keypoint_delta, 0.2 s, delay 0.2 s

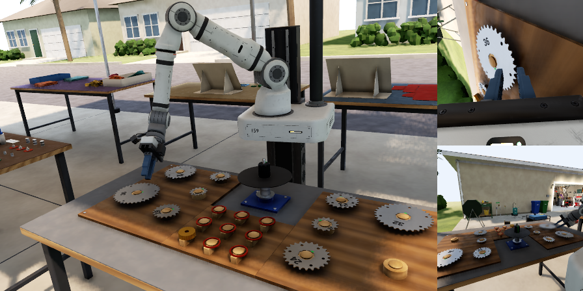R -289 469 1150, -18 67 -72, 17 74 65, 22. Base. Camera 514, -3 32 95, 100 9 0

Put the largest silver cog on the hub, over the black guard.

R501514491 B500500500
